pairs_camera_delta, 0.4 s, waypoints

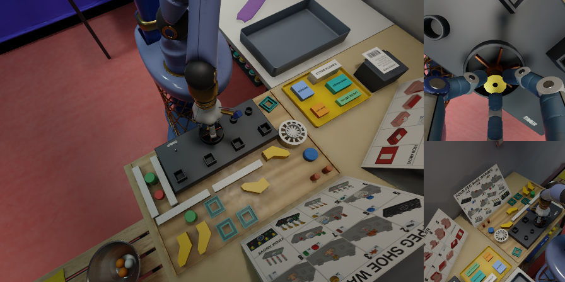R -4 -47 702, 8 42 90, -73 64 -23, 22, tips 0 -18 145, 17 10 146, -16 11 146. Base. Camera 726, -6 -40 -92

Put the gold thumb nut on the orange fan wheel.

position x=+1 y=-1 z=+3 rotation rx=+4.3 ry=+21.4 rz=+45.8 grip=-15 thumb thumb_x=+0 thumb_y=+9 thumb_z=-4 index index_x=-13 index_y=-8 index_z=-7 middle middle_x=+12 middle_y=-12 middle_z=-7 | base forward=+0 left=+0 turn_left=+0.0
